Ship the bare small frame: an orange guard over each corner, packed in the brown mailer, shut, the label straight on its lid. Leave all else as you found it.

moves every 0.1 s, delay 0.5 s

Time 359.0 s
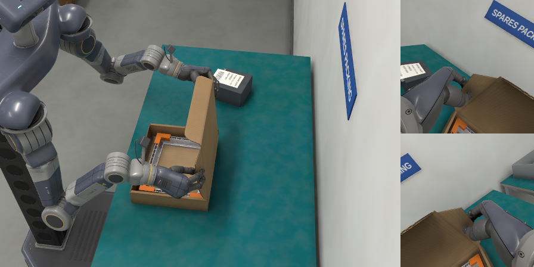C547 R499768462570542557563501422000t513542623i523551625m506556626r490541557l479541552e393805455 L510768546553543426419500442000t513458623i523448625m510445626r490459557l479460553e415796608

R499500515500504500500t501505498i499495498m498493497r501500500 L495500485501495500500t501494498i499505498m499505498e519495494
R500500514500501500500t498499500i499500499m498501500r500499500 L496501487t499501500i499501500m503499501r500501500l500501501e513496495
R501501514500500500500t498497500i499501499m497502500 L497501488500500500500t499501499i499500499m503496501e509497496
R501501513500500501500t499495500i499501499m498502499 L497500488500500500500t499503499i499499499m502496500
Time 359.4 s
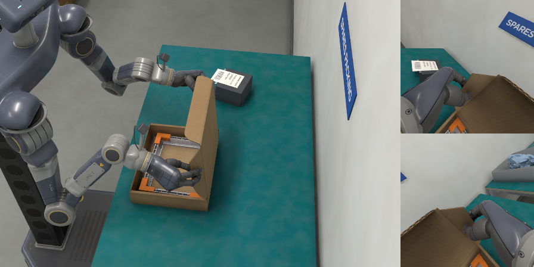C547 R496768464584542535538500408000t513544622i523554626m508557626r490542556l478541551e393806459 L507768544572542445439500421000t514456623i523446626m510444626r490458556l478459551e420800596

R500500510500501501500t500494500i499501499m499503499 L498500490501500500500t499504500i500497500m502496499
R500500510500501500500t501490501i500507499m499505498r500499502l500499504 L498500490501500500500t500510501i500492499m500494499r500502503l501500502
R500501510499501500500t502491502i499506499r500499508l500499503 L498500490500499500500t501509501m497496498r500501506l501501505
R501501511499501501500t502492502r500499506l501498506 L498499490500499500500t501507501i500498497m496499498
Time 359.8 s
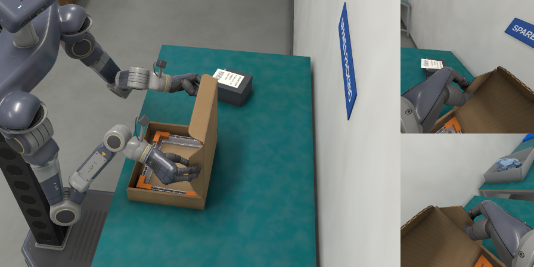C547 R496767467586542528530500405000t513545622i525557627m509559627r490542556l478541551e395806459 L506768541577542451446500416000t515458624i523442627m508444626r490457556l478458551e425799594

R502501512499501501500i499501499m499499498l500500503 L499500489t501504501i500504496m497503498r500500503l500501502
R503501513i499498499m499497498r500500503l500500503 L499500488501501500500i500508496m497506498r500500502l500500502
R502501513499500501500i500496499m500494498r500500503l500500502 L499500488501501500500i500510497m497507498r500500502
R502501512i500494499m500491497r500500504 L499500489i500511498m497508499
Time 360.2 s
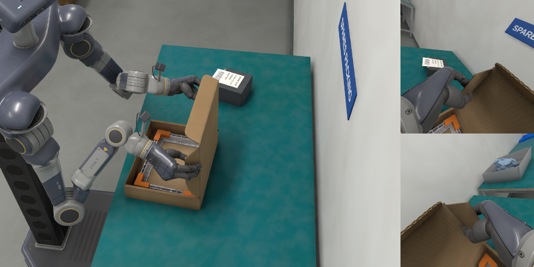C547 R496767470587542525528501404011t513538622i524563626m507565626r490541557l478541551e398805458 L505768539578542454449500414014t514463623i524433628m511434626r490459557l478459552e428798592

R502501510i500492499m500489497r500500504 L499500491i499513498m499509499r500500502l501500502
R501501508500497501500t501492500i500498500m500495497r500501504l501500501 Lt500507500i499508498m499500499r500500502
R500502505499492501500r500502504e493501496 L499501497501508501500i499508498m500497499r500500502
R499502500499487500500l500500501 L499501502501514501500m501493501l500501501
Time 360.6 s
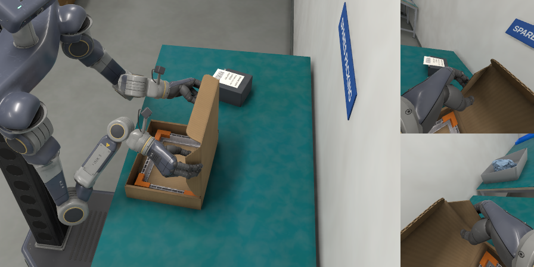C547 R496767472588542522524501403026t514530624i523571625m506572626r490540563l478540557e401804458 L505768536580542456452500412027t515470625i524427625m506430625r490460562l478460557e432797590

R497502497499484500500m500498498 L498501505501517500500m502495501r500500501e474507518
R496501495499482500500i499499500m500499499r499502501 L497501506500518500500i500504500e472506519
R496501494499481500500 L498500506500519500500i500503500e472504517
R496500493500482500500m499499500 L498499506500519500500i499501501e476501517
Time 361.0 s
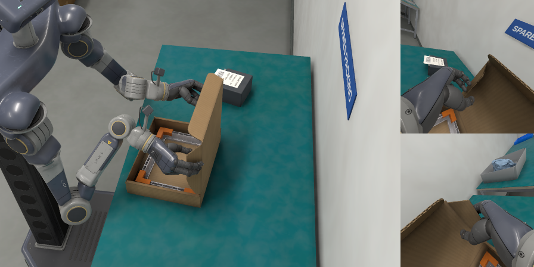C547 R497767474588542523525501403026t515529624i524570625m506570626r490539566l479539558e402804458 L505768534580542456452500412023t515472625i524430625m504437624r490460565l479460559e432797589

R496500492500482500500m499499500 L497499507500518500500e481497520
R496500492500482500500i501501500 L497499507500518500500i499501500
R496499493500482500500m500499500r500500499 L498500507500518500500i500501500
R496499493500482500500 L498500507500519500500
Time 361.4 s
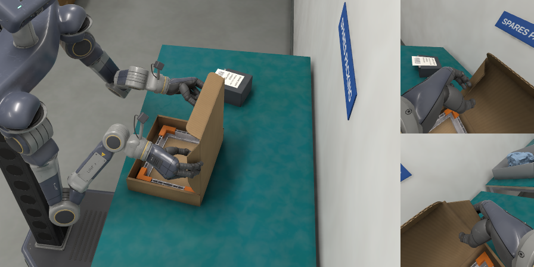C547 R495768473579543544549501413033t515522624i523570625m507570624r490541569l478539559e391806459 L504768536565542437431500428032t515477625i524432624m506429625r490460566l478461560e418800598

R496500492500482500500m500500501r500499499 L498500507500519500500i501500500
R496500491500482500500t500496500i500505500m500506501r500499499 L498500508500518500500t500504500i501497500m500496500
R497499487500482500500t500489500i500511500m500512501 L499500511500518501500t500511500i501487500m500489500e500469537
R497499484501482500500r500499499 L500499515500518501500i500486500
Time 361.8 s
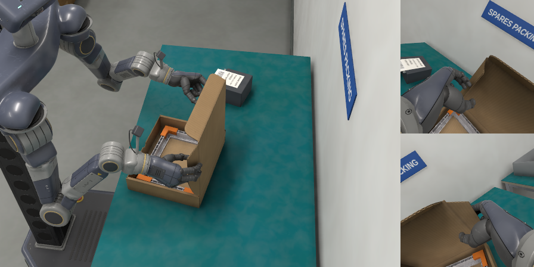C547 R494768471566543562568501427033t515522624i523570625m506570624r490542569l478539559e390806458 L503768539548542423415500447032t515477625i523431625m506429625r490460566l478461560e413798605

R498499484501482499500 L502499516500518500500i500487500
R500499485500482499500 L503499514500518500500i500496500
R505499488500482500500 L508499509499518500500i500501500
R511499492501482500500 L512498504499518500500
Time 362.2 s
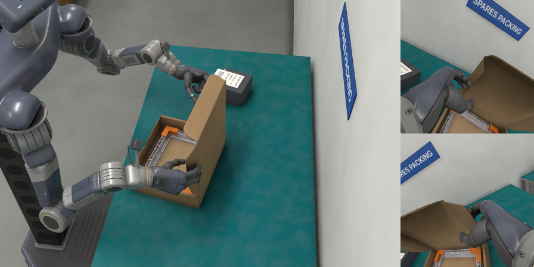C547 R492768468547543577585501448035t515522624i524572625m506571625r490541568l478539559e392805451 L502768542526543413404500472034t515478625i524429625m506428625r490460566l478461560e410790619

R515500495501482500500e524478474 L515498501499518500500i500502500e534488497
R517499496500482500500 L516499499499518500500e537486494
R516499496500483500500 L516499499500518499500e538486490
R516499496501483499500 L516499500500518499500e539484488
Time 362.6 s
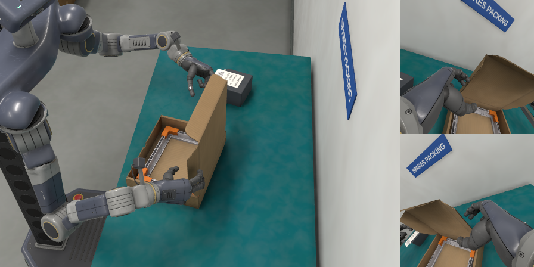C547 R490768461524542587596500474055t515512624i524582625m506582625r490540567l478539559e397800440 L502768549501543410400499499057t515488625i524414625m506418625r490460566l478461560e412779630

R516499496501484499500 L516498500499517500500e539482486
R514499497500485500500 L515498499499516500500e536481483
R512499497500487500500 L512499499500513500500
R509499498500490500500 L509499500500510500500
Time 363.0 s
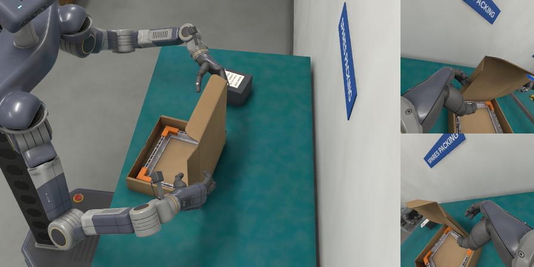C547 R496768458498542591600500502056t515511624i524582625m506582625r490540567l478539559e408790429 L508768550476542412404499526056t515489625i524417625m506418625r490460566l478461560e426774628

R504499499500494500500 L504499500
L500499500500501499500
hold
L498500500500500500500
